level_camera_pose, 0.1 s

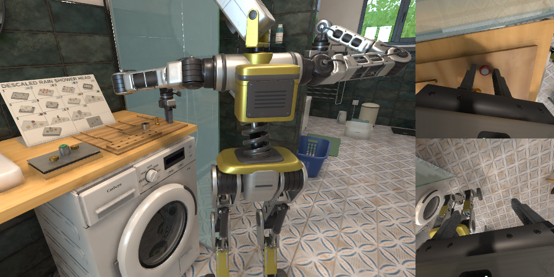R 484 127 1018, 0 100 0, 100 0 6, 110. L -220 347 1151, 0 100 0, 55 0 -84, 35. Base. Camera 1257, -1 37 93, 100 2 0
R621532504500600500600500506110 L445587538500600500555500416035 B500500500

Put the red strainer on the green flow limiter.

hold
